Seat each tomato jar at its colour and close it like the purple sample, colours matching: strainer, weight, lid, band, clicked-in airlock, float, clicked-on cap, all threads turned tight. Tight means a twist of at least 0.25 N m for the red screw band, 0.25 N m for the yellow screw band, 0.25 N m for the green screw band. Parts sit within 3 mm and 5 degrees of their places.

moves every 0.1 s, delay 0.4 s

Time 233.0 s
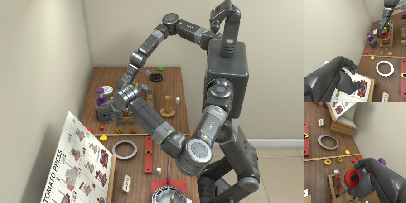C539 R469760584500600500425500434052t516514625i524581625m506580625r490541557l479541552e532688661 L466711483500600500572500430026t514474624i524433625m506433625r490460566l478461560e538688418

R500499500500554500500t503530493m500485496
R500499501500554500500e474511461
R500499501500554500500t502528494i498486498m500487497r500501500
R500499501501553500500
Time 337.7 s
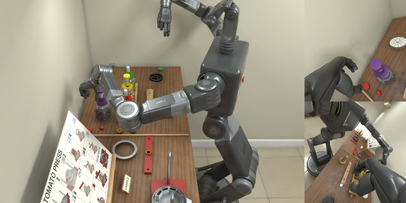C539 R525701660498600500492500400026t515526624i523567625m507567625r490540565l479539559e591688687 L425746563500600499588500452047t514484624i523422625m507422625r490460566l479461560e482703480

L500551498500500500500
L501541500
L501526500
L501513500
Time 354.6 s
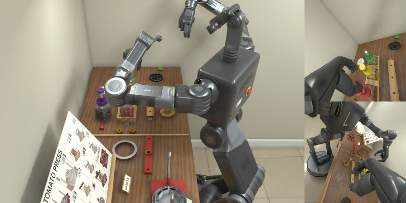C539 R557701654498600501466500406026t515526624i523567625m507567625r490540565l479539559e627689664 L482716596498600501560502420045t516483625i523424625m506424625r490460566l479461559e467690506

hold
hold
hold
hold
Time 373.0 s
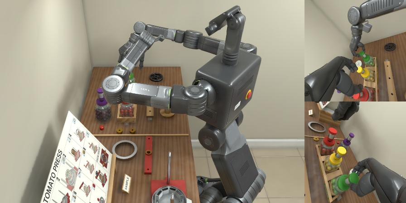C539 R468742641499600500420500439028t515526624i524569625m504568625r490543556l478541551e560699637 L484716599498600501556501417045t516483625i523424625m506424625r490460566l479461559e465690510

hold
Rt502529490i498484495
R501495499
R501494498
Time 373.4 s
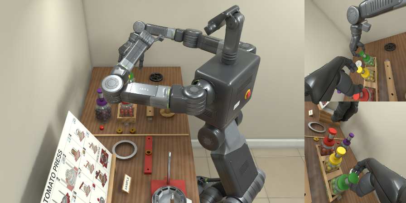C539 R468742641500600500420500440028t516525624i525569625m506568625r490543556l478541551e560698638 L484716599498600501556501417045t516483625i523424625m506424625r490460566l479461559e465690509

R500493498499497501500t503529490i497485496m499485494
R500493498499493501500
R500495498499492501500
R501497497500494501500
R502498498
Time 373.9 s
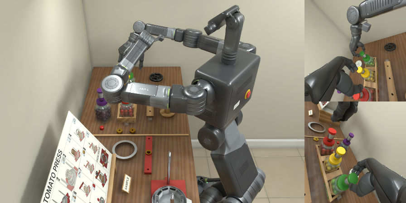C539 R468742641500600500420500440029t515525624i525568625m507568625r490543556l478541551e560698638 L484716599498600501556501417045t516483625i523424625m506424625r490460566l479461559e465690509

R503500498
R503501499
R503501499
R502501499500500499500
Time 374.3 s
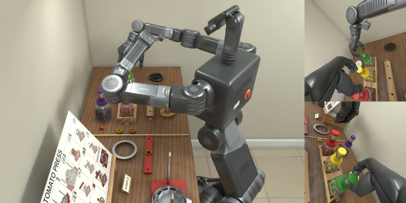C539 R468741641499600499426499433029t516525624i524569626m506568625r490543556l478541551e556697634 L484716599498600501556501417045t516483625i523424625m506424625r490460566l479461559e465690509

R502500499
hold
hold
hold
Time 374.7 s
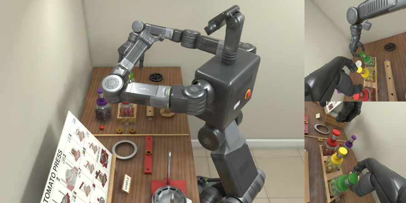C539 R468742641499600499426498433029t516525624i524569626m506568625r490543556l478541551e557698635 L484716599498600501556502417045t516483625i523424625m506424625r490460566l479461559e465690509

Rt502522494i499489497m500489496
Rt501507499i500496499m500496499
Rt500499500i500501500m500501500
Rt500499500
Rt500499500i499502500m500502500
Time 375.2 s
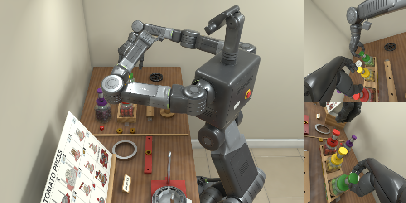C539 R468742641500600499426499433029t516525624i524569626m506568625r490543556l478541551e556697634 L484716599498600501556501417045t516483625i523424625m506424625r490460566l479461559e465690509

Rt500499500i500503500m500502500
Rt500495500i500506500m500506500r500499501l500499501
Rt500494500m500507500r500500503l500499504
Rt500496500m500504500r500499504l500499503
Rt500499500r500497505l501499506
R502497499r500497504
R502489499r500498504l501499504
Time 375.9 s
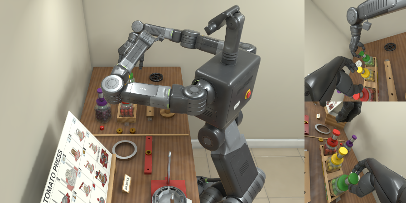C539 R468742641500600499426499433035t515521624i524572626m506571625r490543556l478541551e556697634 L484716599498600501556501417045t516483625i523424625m506424625r490460566l479461559e465690509

R502478500t500498500i500502500m500502500r500500502
R506469501t500493500i500508500m500508500r500500502
R512465503t500487500i500513500m500513500
R524463509t500484500i500516500m500516500r500500502
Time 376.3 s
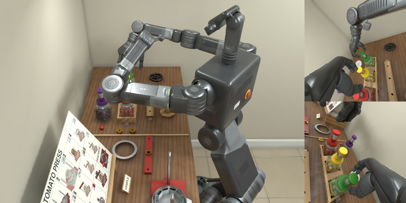C539 R468742641500600499426499433045t515517624i524576626m506576626r490540562l479539557e556697634 L484716599498600501556501417045t516483625i523424625m506424625r490460566l479461559e465690509

R535461515t500484500i500515500m500515500r500501501
R544464519e539489531 Le500500501
R547466520500500500500
R547473519
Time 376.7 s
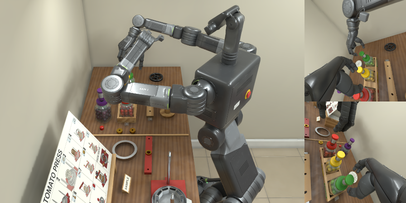C539 R469734641500600499426499433054t515513625i524581626m506581626r490540565l479539559e558693636 L484716599498600501556501417045t516483625i523424625m506424625r490460566l479461559e465690509

R543480518500500499500
R534491513
R522500508
R511504503
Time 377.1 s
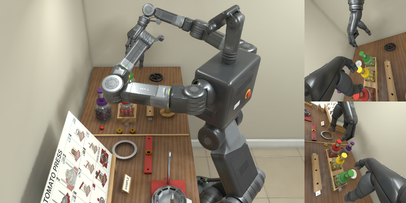C539 R484718648499600500426499433089t515494625i524599626m506598626r490540566l479539559e572689648 L484716599498600501556501417045t516483625i523424625m506424625r490460566l479461559e465690509

hold
hold
hold
hold
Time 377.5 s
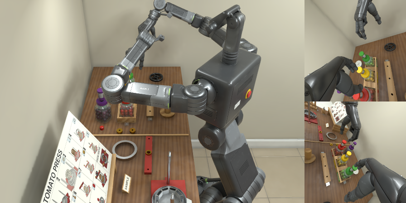C539 R497714654500600500426500433090t515494625i524599626m506599626r490540566l479539559e584690654 L485716599498600501556501417045t516483625i523424625m506424625r490460566l479461559e465690509

hold
L507498490t499502500i501497500m500497500
L513497480t499508500i501491500m500492500
L521496467t499513500i500487500m500487500
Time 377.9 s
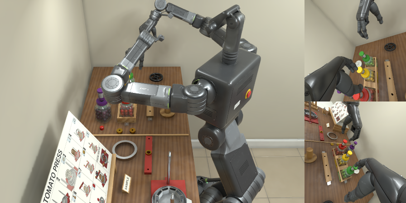C539 R499715655500600500426500433090t515494625i524599626m506599626r490540566l479539559e585690654 L484716599498600500556501417045t516483625i523424625m506424625r490460566l479461559e465690509

L527495458t500516500i500484500m500484500
L531495453t500515500i500485500m500485501
L530495454m500490500
L525496461e498493483
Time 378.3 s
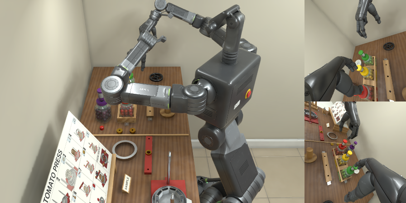C539 R499715655500600500426500433090t515494625i524599626m506599626r490540566l479539559e585690654 L487716596498600501556502417051t515486625i524420626m506420625r490460566l479461559e465690508

L518497471
L511498484
hold
hold
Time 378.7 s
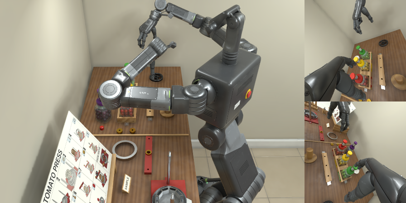C539 R499715654500600500426500433090t515494625i524599626m506599626r490540566l479539559e585690654 L499714577498600501556502417089t515505625i524401626m507401626r490460566l479461559e464689499

hold
hold
hold
hold
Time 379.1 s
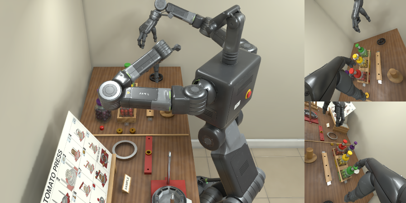C539 R499715654500600500426500433090t515494625i524599626m506599626r490540566l479539559e585690654 L502713571498600501556502417090t515505625i524400626m507400625r490460566l479461559e464687496

L502499499
hold
hold
hold
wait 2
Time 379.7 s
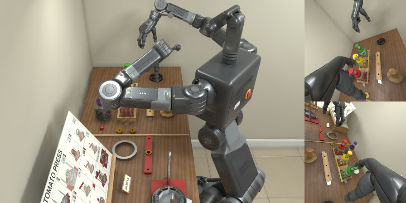C539 R499715654500600500426500433090t515494625i524599626m506599626r490540566l479539559e585690654 L502713572498600501556501417090t515505625i524400626m507400625r490460566l479461559e464687496

hold
hold
hold
hold
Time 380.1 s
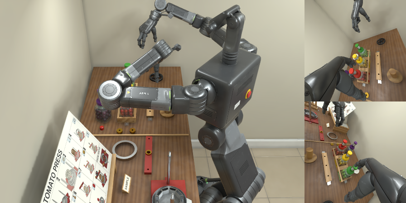C539 R499715655500600500426500433090t515494625i524599626m506599626r490540566l479539559e585690654 L503713572498600501556501417090t515505625i524400626m507400625r490460566l479461559e464687497

hold
hold
hold
hold
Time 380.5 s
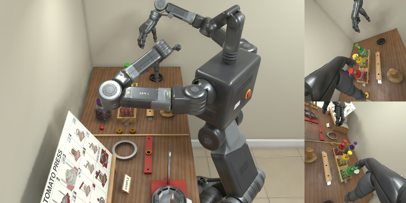C539 R499715654500600500426500433090t515494625i524599626m506599626r490540566l479539559e585690654 L503713572498600501556501417090t515505625i524400626m507400625r490460566l479461559e464687497

done
